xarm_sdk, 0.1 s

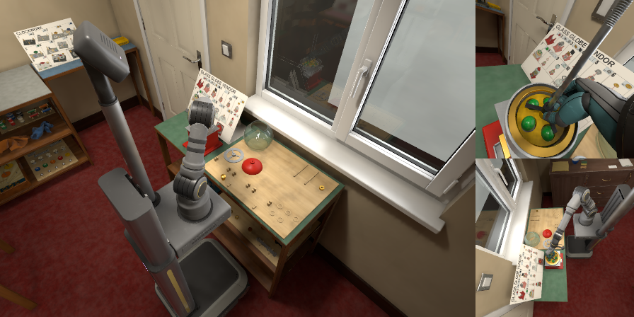R 404 390 978, -16 30 -94, 88 47 0, 13, tips 12 26 105, 20 54 105, 5 49 105. Base. Camera -232 -569 1920, 46 49 -74, 73 -68 0
arm.set_servo_cartesian([404.4, 390.3, 978.0, 180.0, -19.8, 117.9])
arm.set_gripper_position(138)
arm.move_thumb(12.5, 25.6, 104.6)
arm.move_index(19.6, 53.5, 105.1)
arm.move_middle(5.0, 49.1, 105.2)
base.move(0.0, 0.0, 0.0)

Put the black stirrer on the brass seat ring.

arm.set_servo_cartesian([404.2, 390.8, 977.9, 180.1, -19.9, 121.7])
arm.set_gripper_position(0)
arm.move_thumb(13.3, 32.6, 102.6)
arm.move_index(19.5, 51.0, 104.3)
arm.move_middle(5.0, 45.7, 103.7)
